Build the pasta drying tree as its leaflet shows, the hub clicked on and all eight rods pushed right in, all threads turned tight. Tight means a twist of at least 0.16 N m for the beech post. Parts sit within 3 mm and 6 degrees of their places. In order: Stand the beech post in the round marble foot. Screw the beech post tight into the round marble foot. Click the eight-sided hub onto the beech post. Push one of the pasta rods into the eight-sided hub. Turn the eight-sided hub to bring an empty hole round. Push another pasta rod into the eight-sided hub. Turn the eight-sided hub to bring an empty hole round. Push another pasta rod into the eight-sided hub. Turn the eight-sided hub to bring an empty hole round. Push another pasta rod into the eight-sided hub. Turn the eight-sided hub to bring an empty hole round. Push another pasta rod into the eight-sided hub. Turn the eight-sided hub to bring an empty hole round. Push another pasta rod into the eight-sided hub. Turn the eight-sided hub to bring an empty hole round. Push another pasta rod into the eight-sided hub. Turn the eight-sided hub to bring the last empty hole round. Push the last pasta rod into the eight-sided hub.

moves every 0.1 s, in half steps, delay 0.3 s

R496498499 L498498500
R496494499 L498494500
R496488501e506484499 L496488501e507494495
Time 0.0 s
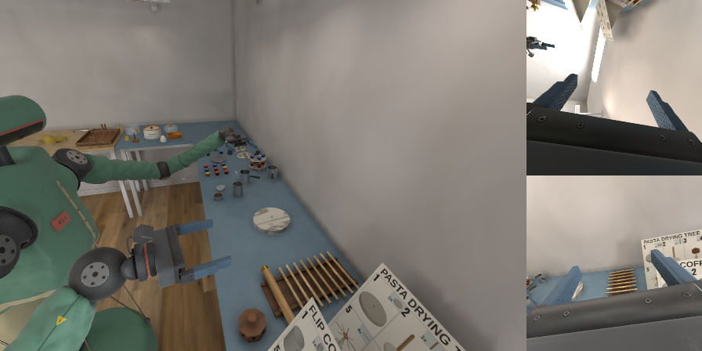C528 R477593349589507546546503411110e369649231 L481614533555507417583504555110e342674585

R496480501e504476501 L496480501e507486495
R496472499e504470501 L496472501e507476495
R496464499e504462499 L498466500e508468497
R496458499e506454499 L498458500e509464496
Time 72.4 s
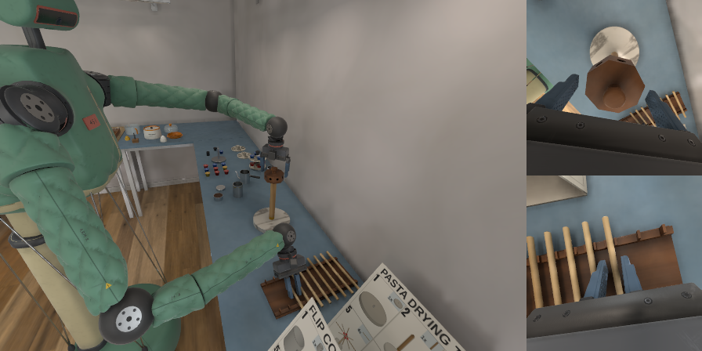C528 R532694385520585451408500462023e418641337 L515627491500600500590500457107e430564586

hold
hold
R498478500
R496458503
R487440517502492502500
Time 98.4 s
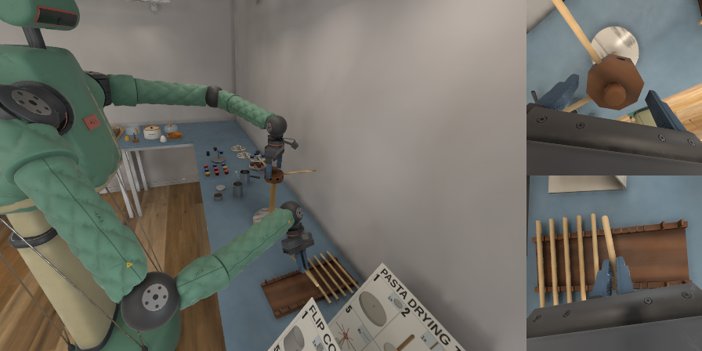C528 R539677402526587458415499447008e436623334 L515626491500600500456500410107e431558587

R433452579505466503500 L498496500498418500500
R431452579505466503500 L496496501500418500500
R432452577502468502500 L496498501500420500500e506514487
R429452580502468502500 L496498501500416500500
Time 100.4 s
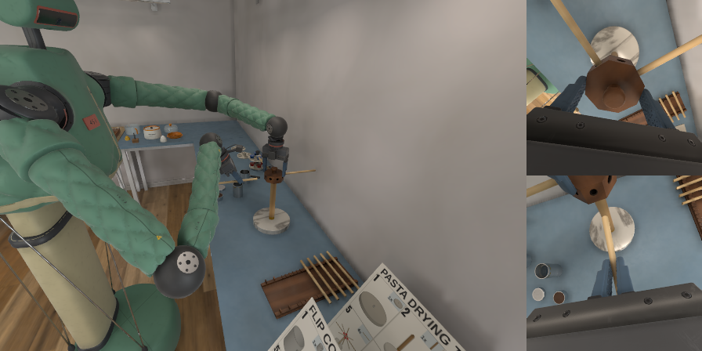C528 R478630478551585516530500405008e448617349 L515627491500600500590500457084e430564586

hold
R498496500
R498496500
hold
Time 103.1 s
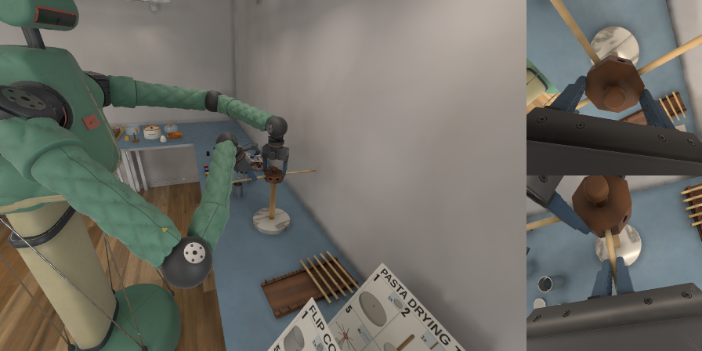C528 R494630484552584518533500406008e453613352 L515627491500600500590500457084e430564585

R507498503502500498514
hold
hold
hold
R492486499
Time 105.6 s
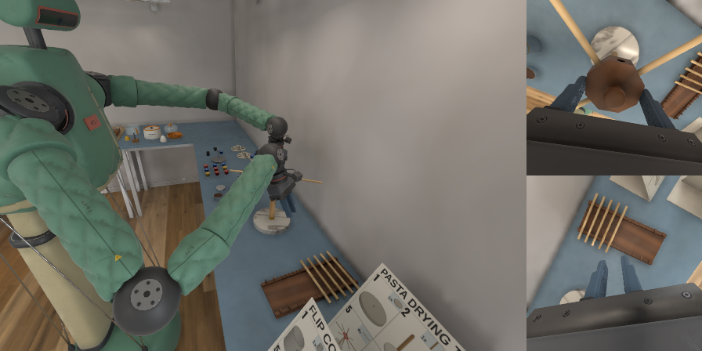C528 R529630416537590477447500415022e442606324 L515627491500600500550500414084e430562586

R549584465495534495500 L496488501500532500500
R546586472493534493500 L496488501500532500500e508494488
R543592478493534493500 L496488503500532498500
R536590483495530493500 L496488503500530498500
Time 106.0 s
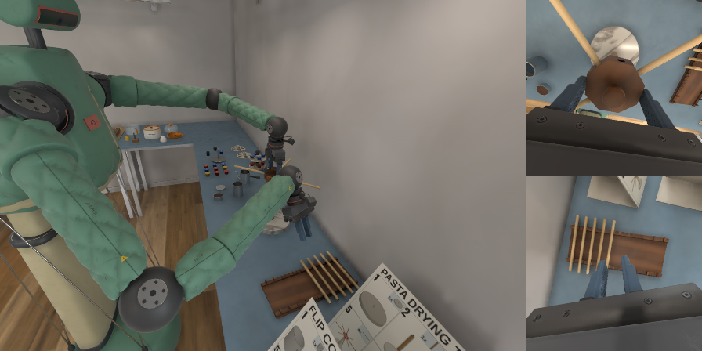C528 R541647404530589465426499433022e442611328 L515627491500600500529500404084e430561586

R527586489495526495500 L496488503500528500500
R517572493495518495500 L498488500500522500500
R506552499 L498488500500516500500
R499530504
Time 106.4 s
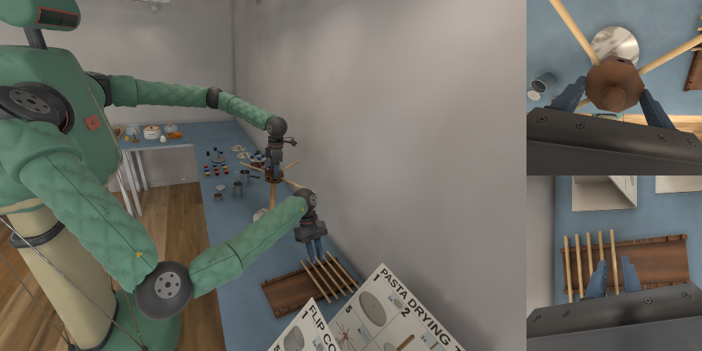C528 R551667398523586455411499454022e443617338 L515627491500600500507500400084e431560586

hold
R496498503500500500500 L494488501498504500500
hold
hold
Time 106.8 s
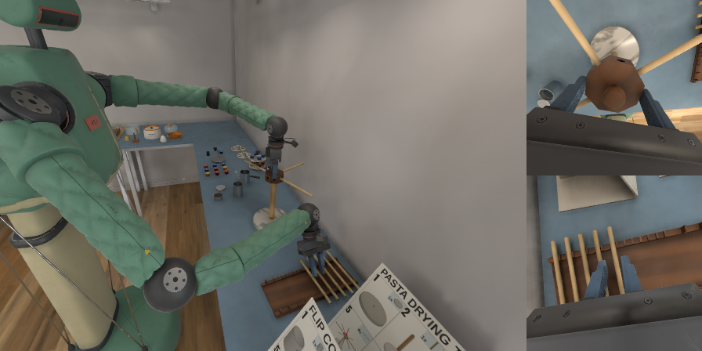C528 R554680397520585451408500462022e443621344 L515627491500600500496500400084e431560586

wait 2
R498494502
hold
R496494503
hold
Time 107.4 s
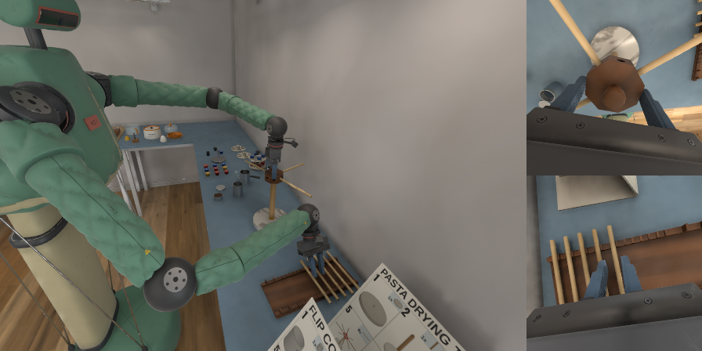C528 R553680397520585451408500462022e443621344 L515627491500600500494500400084e431560586

hold
R501514496 L496488503500502500500
R502532489 L496488503500506500500
R502542489 L498488502500512500500
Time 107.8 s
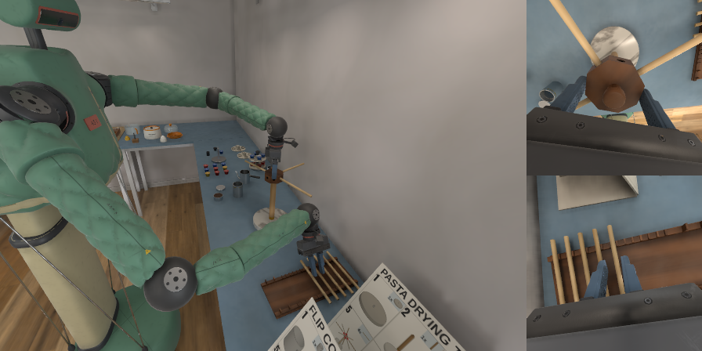C528 R553680398520585451408500462022e443621344 L515627491500600500494500400084e430560586

R501542494 L498488500500518500500
R499540496 L498488498498522498500
R498530498500500498477 L496488499498524500500
R496514501 L496488501500526500500e510494486
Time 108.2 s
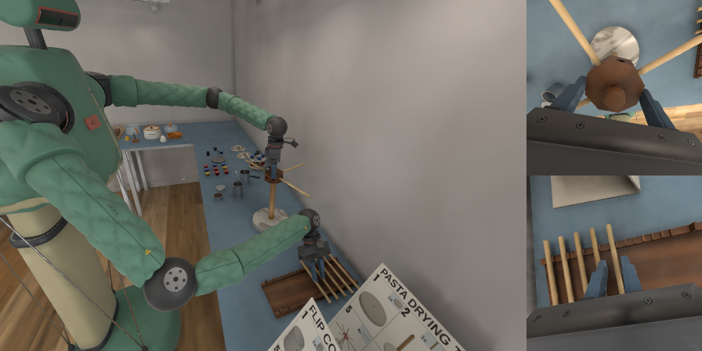C528 R554686396520585451408500462022e443623345 L515627492499600500489500401084e431560586

L496488501498528500500
L496488501500526500500
L496488501500522500500
L496488501500516500500
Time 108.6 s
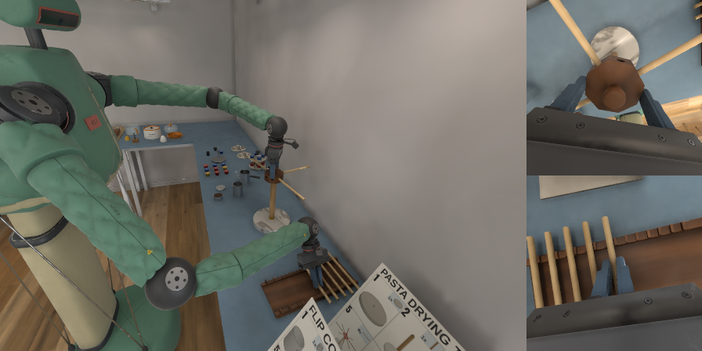C528 R555694395521585451408500462009e442625347 L515627491500600500473500404084e431559586

L496488501500510500523
hold
hold
L496498503
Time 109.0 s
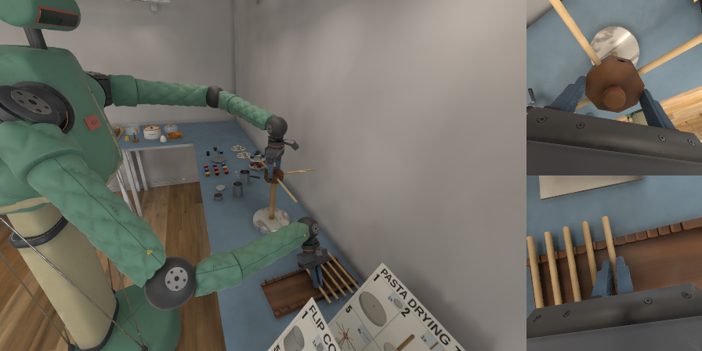C528 R555694395521585451408500462008e442625347 L515627491500600500459500409084e431559586

hold
hold
hold
hold
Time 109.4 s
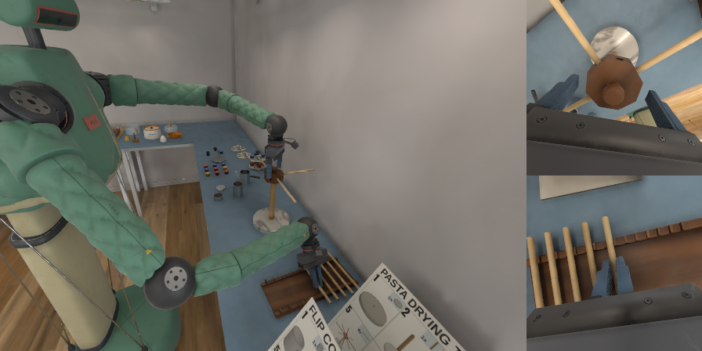C528 R554694395521585451408500462008e442625347 L515625491500600500456500410107e431558586

hold
hold
hold
hold
R498496498
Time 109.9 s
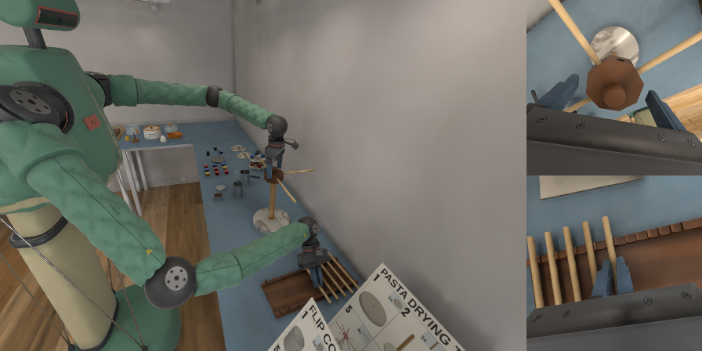C528 R555694395521585451408500462008e442625347 L515626491500600500456500410107e431558586

hold
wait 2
R498476502
R496458501502498500500
R491446497502490502500
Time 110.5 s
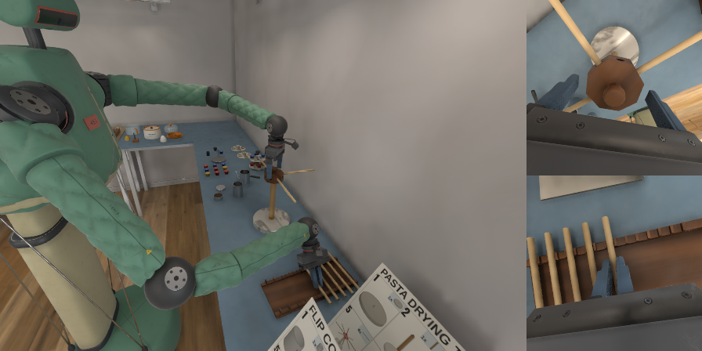C528 R555694395521585451408500462008e442625347 L515626491500600500456500410107e431558586

R485448495503480506500
R475448498505472505500
R463456509507468505500
R453458523505466507500
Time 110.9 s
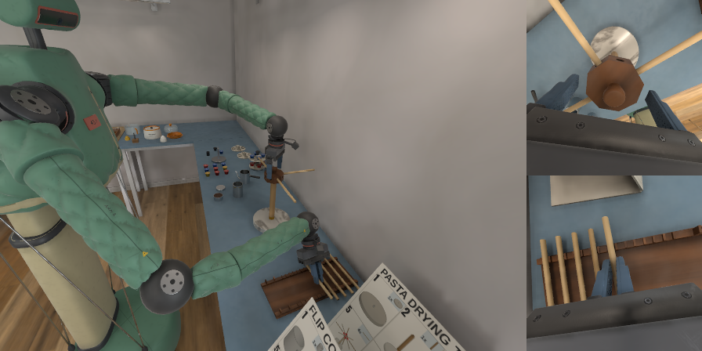C528 R554686394523585453410500457008e442623343 L515626491500600500456500410107e431558586

R444456536505466507500 L496496503498494500500
R436456550505466505500 L498498502498466500500
R432456561505466503500 L498498502500434500500
R431456567505466503500 L496496503502420500500e506512487
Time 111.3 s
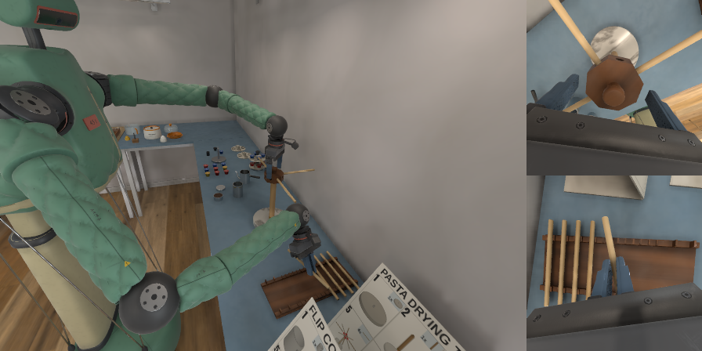C528 R546676397529588463423499436008e438619331 L515626491500600500457500410107e431558586

R431454571504466501500 L496496503500416500500
R431456569502470502500 L498498500500418500500e506514487
R429458571502470502500 L498498500500418500500
R430456573502468502500 L498496500500418500500e508510486
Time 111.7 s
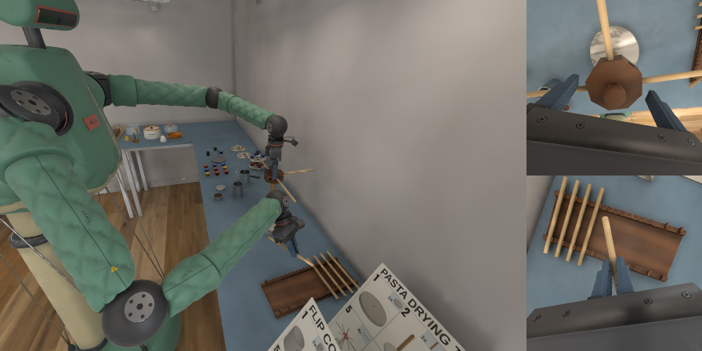C528 R531667410535590475443500418008e434616324 L515625491500600500505500400107e431560586

R433456571502470500500 L496498503500420500500
R432456573502470498500 L498496502500416500500
R432456573501470496500 L496498501500424500500
R430456573501468496500 L496502501500452498500
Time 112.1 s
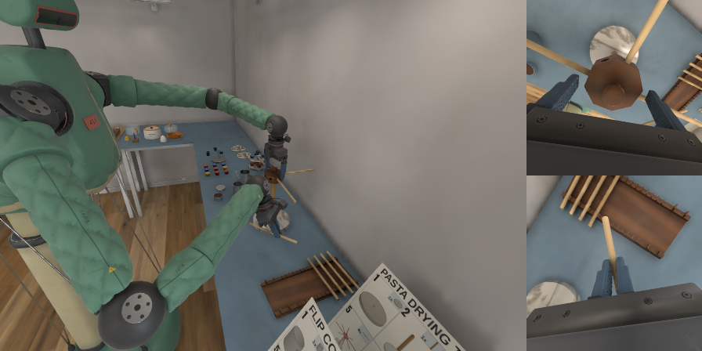C528 R516658426540591485464501407008e434616322 L515626491499600500563500423107e431561586

R430456573502468498500 L496504501500482498460
R434456575499470496500 L498502502500498500460
R434456577499470494500 L498500500500502500460
R437456578501470494500 L498498500500502500460
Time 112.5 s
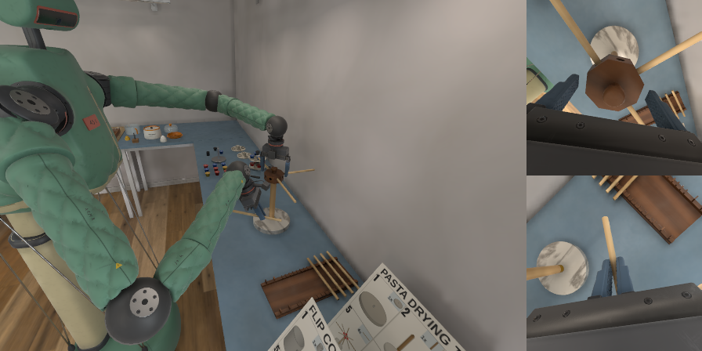C528 R501649442545589496487502401008e436615325 L515626491500600499591500458107e430564586

R441456578501470494500 L496498501500500500490
R443454581499468492500e528506554 L496498501500500498490
R452456582499470492500 L498498500500502500490
R476462580499474492500 L498502500
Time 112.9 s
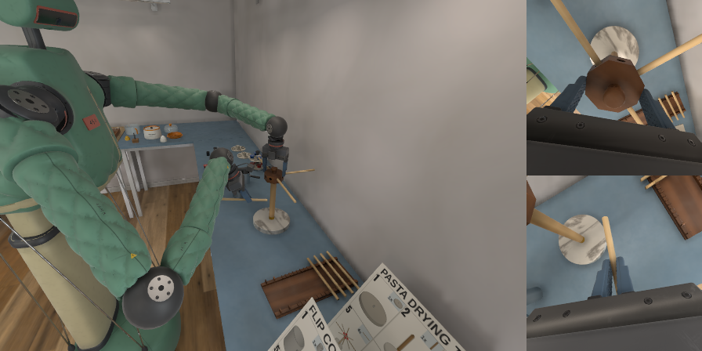C528 R487639458548587507511502401008e440616332 L515627491500600500591500458084e430565586

R500470567499480494500 L496504501
R518482544501488496500
R528494519
R518496507
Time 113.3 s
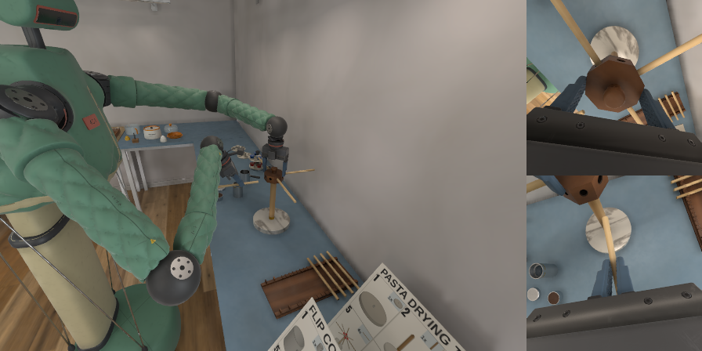C528 R479631476551584517531500405008e447616344 L515627491500600500591500458084e430565586

R505496503500500500500
hold
hold
hold
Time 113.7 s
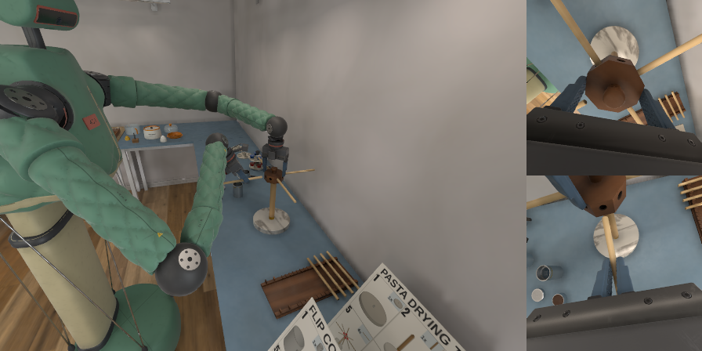C528 R484630480551584519535500406008e450614348 L515627491500600500591500458084e430565586

hold
R498498500
hold
R498498500
R498498500
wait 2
R505498503
R513498506
R514498508
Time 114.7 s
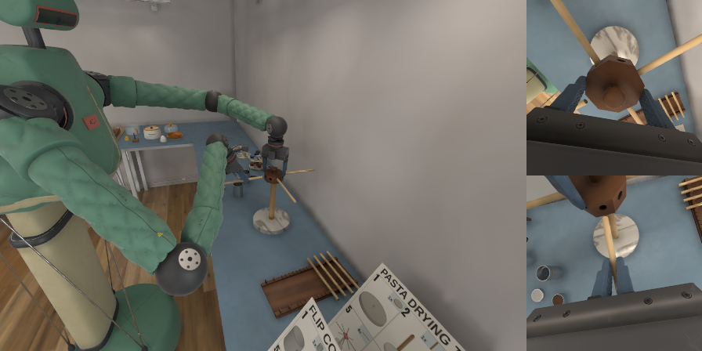C528 R484630480551584519535500406008e450614348 L515627491500600500591500458084e430565586

R511498506
R509498506
R509496505
R511496506
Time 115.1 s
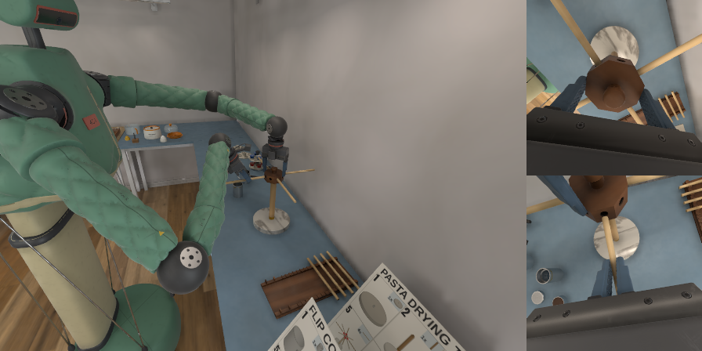C528 R487630481551584519535500406008e451614349 L515627491500600500591500458084e430565586

R518496507
R524498510
R524498510502500498500
R520500509
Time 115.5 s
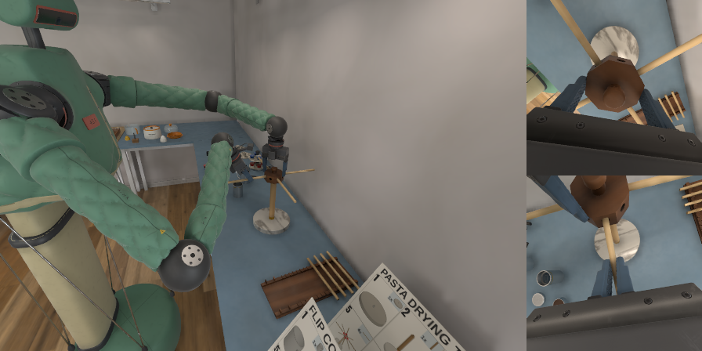C528 R489630482551584518534500406008e452613350 L515627491500600500591500458084e430565586

R518500507501500496500
R511498506
hold
hold
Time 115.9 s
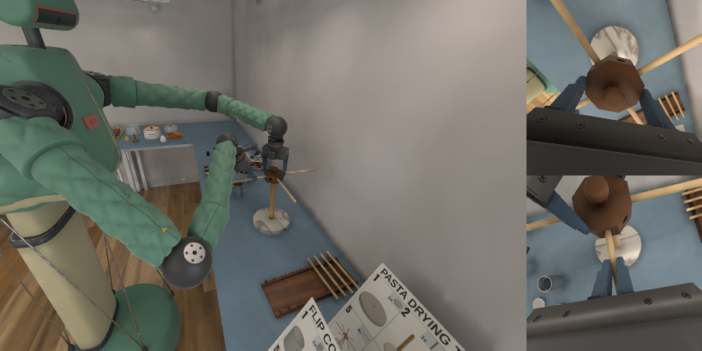C528 R494630484552583519534500406008e453613351 L515627491500600500591500458084e430565586

R507498503502500498514
hold
hold
hold
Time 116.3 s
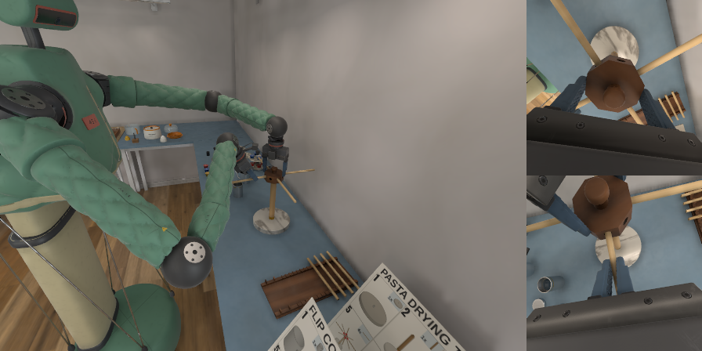C528 R494630484552583519534500406008e453613352 L515627491500600500591500458084e430565586

R492488499
R485472497e503500506
R485456486500504500500 L498500500
R487448472500508502500 L498492500e505496493
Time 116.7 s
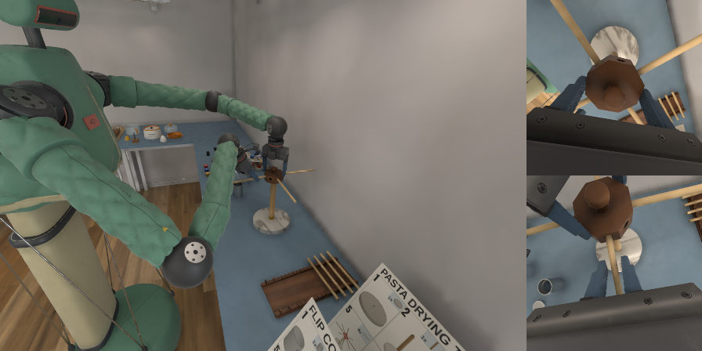C528 R495630484553583519534500406022e453613352 L515627491500600500591500458084e430565586

R499452447501516504500 L496488501
R516464420499526508500 L498488500500504498500
R530472403500532510500 L498488500500508500500
R535482400502532510500 L498488498500516500500
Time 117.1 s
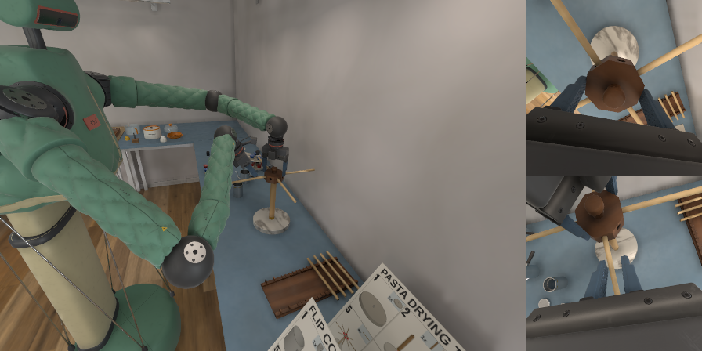C528 R493621479553583518530501405022e454611350 L515627491500600500591500458084e430564586

R538490406501532508500e479492453 L496488499500520498500
R544492407499532508500e481494461 L496488501500522500500
R549496410499532506500 L496488503500522500500
R552502414499534504500 L496488503500524500500
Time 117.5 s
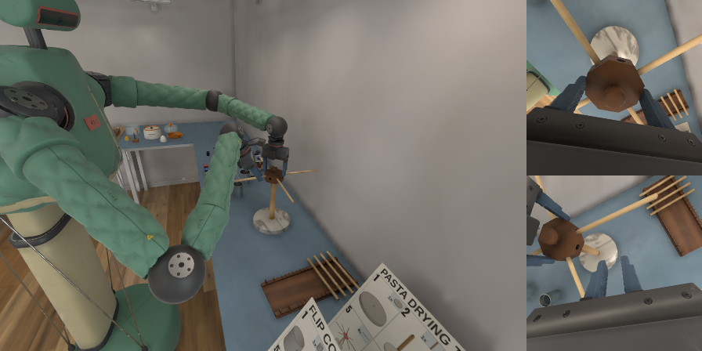C528 R500616459549587507507503400022e451606339 L515627491500600500588500453084e430564586

R556510417499534504500 L496488503500524500500
R559516422499534504500 L496488503500522498500
R562526424499536504500 L496488501500524498500
R562534428498536502500 L498488502500524500500
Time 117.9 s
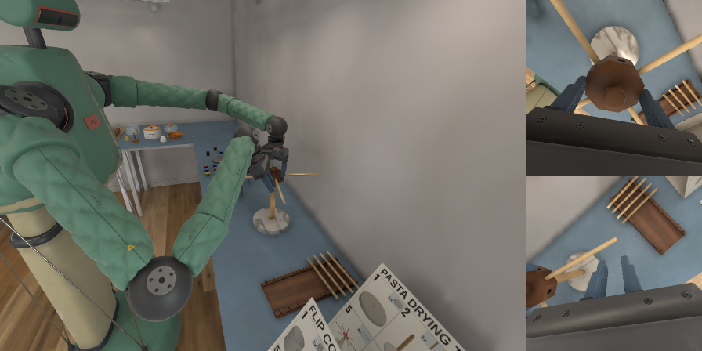C528 R512617438545589494482503402022e446604329 L515627491500600500579500439084e430563586

R562542436496534501500 L498488500500524500500
R561548444496532499500 L496488501500522498500
R560556451496534499500 L496488503500522500500
R557562455496534499500 L496488503500524500500e508494488
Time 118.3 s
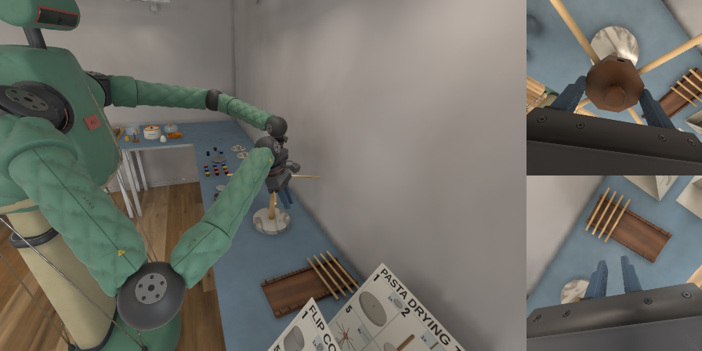C528 R527624422539590482456501410022e444603325 L515627491500600500568500427084e430563586

R556568460495532497500 L496488501500524500500
R555574464495532497500 L496488501500522500500
R550576471495532495500 L496488501500522500500
R548578475495532493500 L496488501500524500500
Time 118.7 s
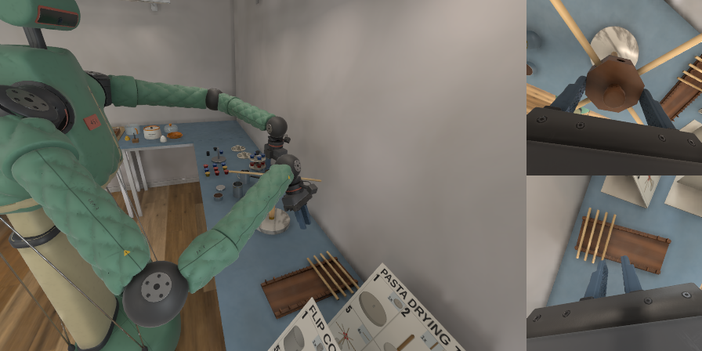C528 R541638410533590470435499424022e444606327 L515627491500600500555500417084e430562586

R547580479495532493500 L496488501500522500500
R542582484495530493500 L496488503500518500500
R535584490493528495500 L496488503500516500500
R525578493495522495500 L496488501500512500500
